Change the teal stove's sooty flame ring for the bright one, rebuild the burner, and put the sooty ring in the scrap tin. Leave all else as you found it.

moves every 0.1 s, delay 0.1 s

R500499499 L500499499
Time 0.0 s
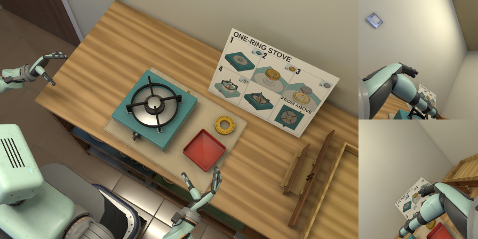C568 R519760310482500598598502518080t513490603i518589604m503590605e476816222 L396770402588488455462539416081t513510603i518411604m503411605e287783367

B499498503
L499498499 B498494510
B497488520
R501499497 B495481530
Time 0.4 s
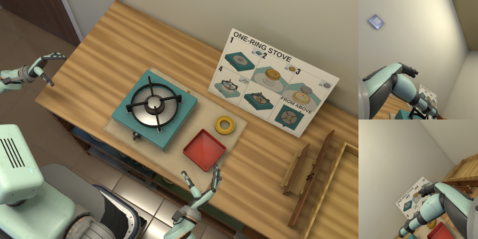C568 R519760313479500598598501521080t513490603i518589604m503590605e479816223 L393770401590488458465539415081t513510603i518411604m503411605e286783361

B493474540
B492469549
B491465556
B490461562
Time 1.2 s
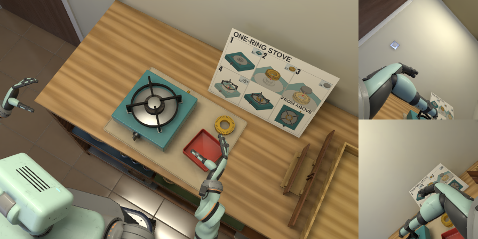C568 R525760334447500585585501553080t513490603i518589604m503590605e514816235 L377770375599488490496539408081t513510603i518411604m503411605e287783307

B488450578
B489451576
B489453573
B489456570
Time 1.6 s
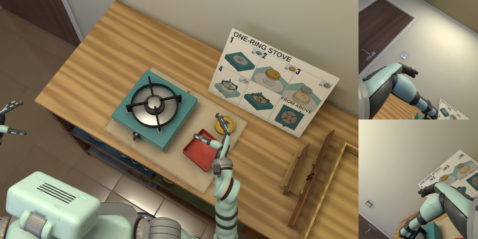C568 R525760349429500570570501571080t513490603i518589604m503590605e537816251 L371770354598488514518539410081t513510603i518411604m503411605e300783267

B490459565
B491463559
B492468551
B493473543
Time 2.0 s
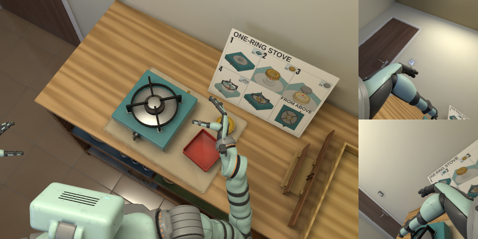C568 R522760363415500553553502585080t513490603i518589604m503590605e556816272 L371770335593488534536539415081t513510603i518411604m503411605e322783231

B494479534
B495485524
B497491514
hold
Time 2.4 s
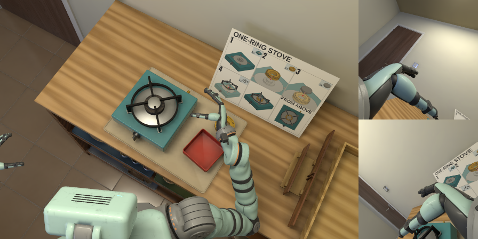C568 R520760368411500546546502589080t513490603i518589604m503590605e561816280 L371770328590488542543539418081t513510603i518411604m503411605e331783220

hold
R498487500t500501500i500499500m500499500 L499488500t500499500i500501500m500501500 B500500500
R500476500500499498500t500506501i500494501m500493500 L504476500499500501500t500494501i500506501m500507500
R501470501499497495500t500511501i500489501m500488500 L514469502497500504500t500488501i500511501m500512500
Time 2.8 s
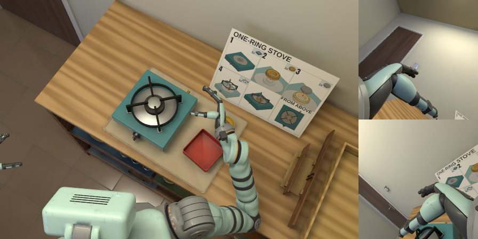C568 R518755369411501545545501589080t513492604i518586605m503587605e565813285 L371765328590489542543538418081t513508604i518414605m503413605e331780220

R500469504499496493500t500515501i500486501m500488500 L522467506496501506500t500485501i500514501m500512500
R498476508499494490500t500513500i500488500m500488500 L529474510494501507500t500488500i500512500m500512500
R496487510498492487500t500511500i500489500m500488500 L535484513492501509500t500489500i500511500m500512500
R495497510498491486500t500506500i500490500m500488500 L540494516491501510500t500494500i500510500m500512500
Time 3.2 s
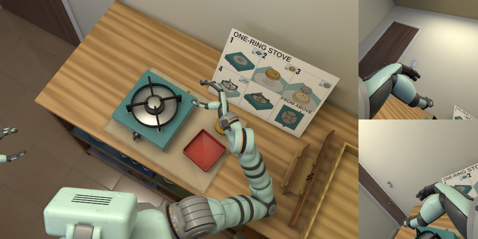C568 R518747371409514538538497592054t513506605i518572606m503574605e573801293 L381756332591501541538536415054t513494605i518428606m503427605e327774225

R495504511499492486500t500509500i500496500m500498500 L544501518491501510500t500491500i500504500m500502500
R495510511499492486500t500501500m500499500 L544507520491501510500t500499500m500501500
R495515511498492487500t500503500i500498500m500497500 L543511521492501510500t500497500i500502500m500502500
R495518511498493488500t501509499i500491499m500494499 L542514521493501510500t501491499i500509499m500506499e508506554
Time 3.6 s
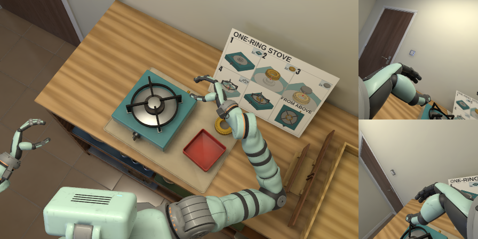C568 R515750376410535526525493597041t513513605i518566606m503567605e579790298 L400758342590519538532529410041t513487605i518434606m503433605e325772244

R495519511499494488500t500501500i500498500m500498500 L542516521493501509500t500499500i500502500m500502500e512507554
R494520511499494489500t499500500 L541518522493501508500t499500500m500501500
R494521510499494489500t499497500m500501500 L540519523493501508500t499503500
R494522510499494489500t500499500 L539520524493501509500t500501500
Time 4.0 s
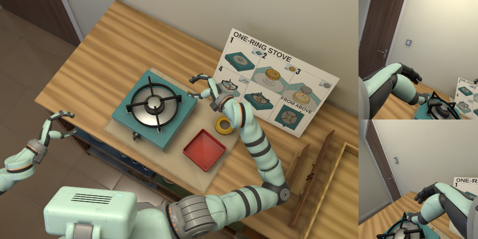C568 R512762382416553514512491599035t512515605i518563606m503564605e581783302 L421768354587536533527522406036t512485605i518437606m503436605e333777273

R494523510498494489500 L538521525493501509500
R494523510498493488500 L537521526493500508500
R494523510499493488500 L536521526492500509500
R494524510499493488500 L536522527492501510500e533491539
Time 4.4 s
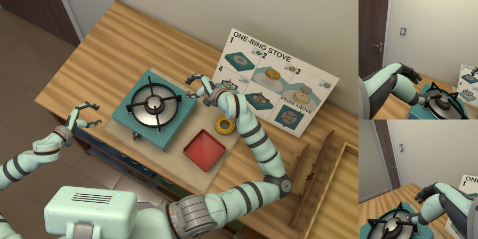C568 R510774387426567505500493600036t513515604i518563606m503564605e581778306 L437778366582550527523514404036t513485604i518437606m503437605e346778292

R494526509498493487500 L535523527492501509500e535489536
R494526509498493486500 L532524526492501509500
R494526508499492487500e493492518 L530524525492501510500
R494525507499493489500e493499515 L525522522493501509500
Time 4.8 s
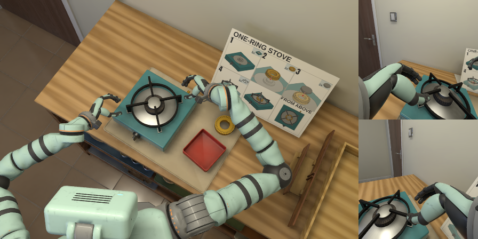C568 R508786391439579496488496599036t513515604i518563606m503564605e580773311 L449788377576563519520506402036t513485604i518437606m503437605e357775304

R495523505499495491500 L519520517495500507500
R497519502499497493500 L511517510497500504500
R498514500500498496500 L506513504498500502500
R498507498 L502507500
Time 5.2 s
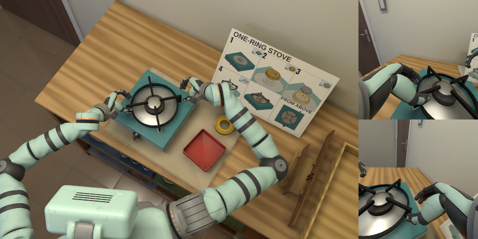C568 R507796394450586490481500598036t513515604i518563606m503564605e577772316 L456797384570570514519500402036t513485604i518437606m503437605e369773311

hold
L500499499
R500498499
R499498499 L499498499
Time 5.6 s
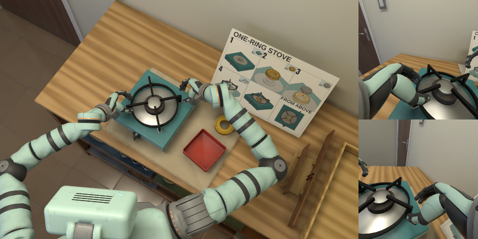C568 R507798394450586490480500598036t513515604i518563606m503564605e577773316 L457798384570570513519500402036t513485604i518437606m503437605e370774312

R495494500 L496495499
R492491501 L492492499501499501500
R491497501500499500500 L491497499
R492503501 L492503499500499500500
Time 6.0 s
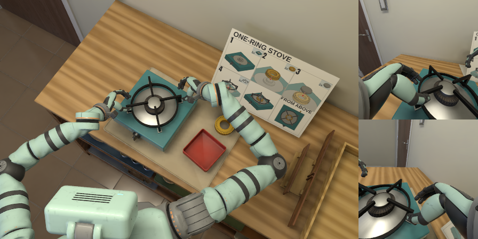C568 R504797394450586490480500598036t513515604i518563606m503564605e576773319 L454797384569571515520501402036t513485604i518437606m503437605e368773311

R495503500 L496503499
hold
hold
hold
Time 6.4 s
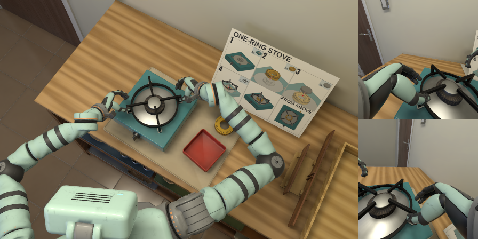C568 R503798395450586490480500598036t513515604i518563606m503564605e575774319 L453799384569571515521500402036t513485604i518437606m503437605e368774311

hold
hold
R500497499 L498498498
R500496498 L498497497
hold
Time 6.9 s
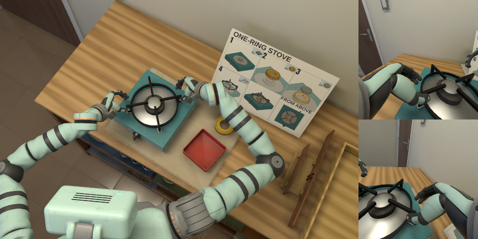C568 R503797395450586490480500598036t513515604i518563606m503564605e575774319 L453798384569571515521500402036t513485604i518437606m503437605e367773310

R499498498
hold
hold
R499504499500499499500t500505500i500494500m500495500 L500504499t500495500i500506500m500505500
R499510499 L500510499
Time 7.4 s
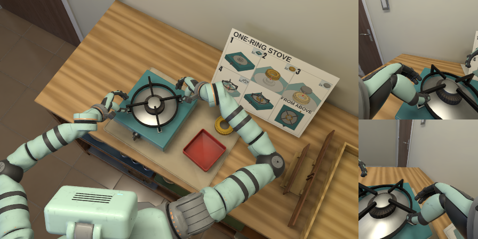C568 R503798395450586490479500598036t513515604i518563606m503564605e575774319 L453798384569571515521500402036t513485604i518437606m503437605e367773310

R499513499t500505500i500494500 L499512499t500495500i500506500m500505500
R499512499t500504500i500494500m500496500 L499512499t500496500i500506500m500505500
R499511499t500504500i500494500m500496500 L499511499500499500500t500496500i500506500m500505500
R500509498t500504500i500494500m500496500 L499509499t500496500i500506500m500505500
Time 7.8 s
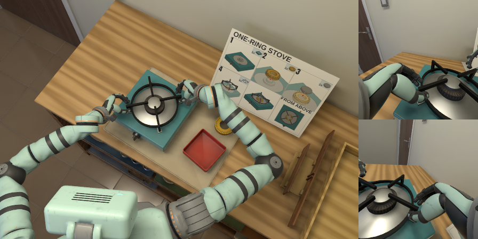C568 R503805395451586489479500598021t513522605i518554606m504557605e575777319 L453805384569571515521500402021t513478605i518446606m504444605e368778309

R500504498t500504500i500493500m500496500 L499505498t500496500i500507500m500505500
Rt500504500i500493499m500496500 Lt500496500i500507500m500505500
Rt500505500i500495499m500496500 Lt500495500i500507499m500505500
Rt500505500i500499499m500495500 L500498499t500495500i500506499m500505500
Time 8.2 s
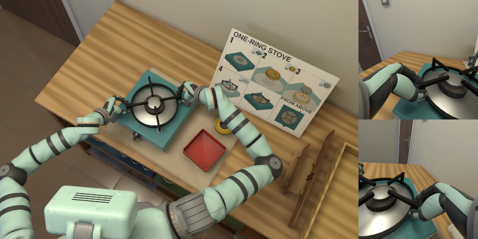C568 R503806395451586489479500598012t513526605i518549606m504553605e575778318 L453807384569571515522500402011t513474605i518452606m504450605e368779309

Rt500505500m500495500 Lt500495500i500501499m500505500
Rt500505500m500495500 Lt500499500m500505500
Rt500505500m500495500 Lt500497499i500503499m500501499
Rt500505498i500496499m500498499 Lt501487495i499511496m500504497
Rt501516493i499489496m500495497 Lt503476490i498518493m500507496
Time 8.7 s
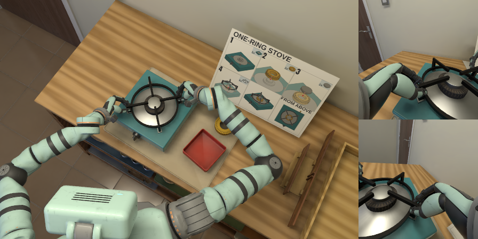C568 R503806395451586489479500598005t513531605i518549605m503548606e575778318 L453807384569571515522500402006t513472605i518454605m503454606e368779309

Rt503526486i499482492m501491494 Lt504470485i498521489m501510494
Rt504528485i499481491m501490494
Rm500489495 Li497521489
R500496499m500490495 L499496498m500509495
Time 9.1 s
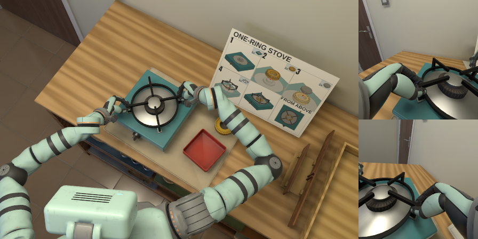C568 R502806395451586489479500598002t512533604i514547605m504548605e575778318 L453807384569571515522500402002t513470604i518456605m504455605e369779309

R500485499t504527486e499497503 L499485498
R499473499e499491506 L499473498
R497470499 L496470499
R492471501 L491471501e494479503
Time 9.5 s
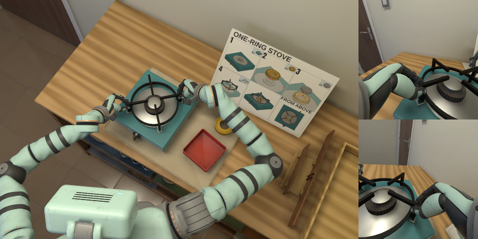C568 R502799395451586489479500598002t512533604i515547605m504548605e575774320 L453800384569571515522500402002t513470604i519455606m505455605e367774310

R479478506500499500500 L478479505
R467487511 L466487510
R458495515 L457495513500499500500
R453500516501499500500 L452501514
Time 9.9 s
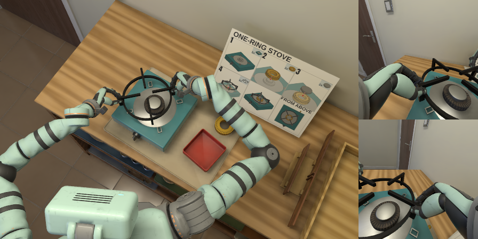C568 R492792399451586488478501597002t512533604i515547605m504548605e566773331 L442793388569571515522500402002t513470604i519455606m505455605e360768308

R452504516e462515531 L451505515
R452507516 L452507514
R453510515500500500500 L453510513500499500500
R454512515501499500500 L453512514
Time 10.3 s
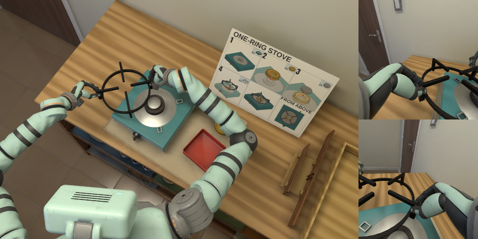C568 R473795406451586488477501597002t513533604i515547605m504548605e554777341 L423796394569571516523500403002t514470604i519455606m505455605e354768304

R454515515 L454515513501499500500
R455518515 L455518512
R459524513501500500500 L459524511500499501500
R466529511501499500500t503527486i501481491e463509508 L465528510
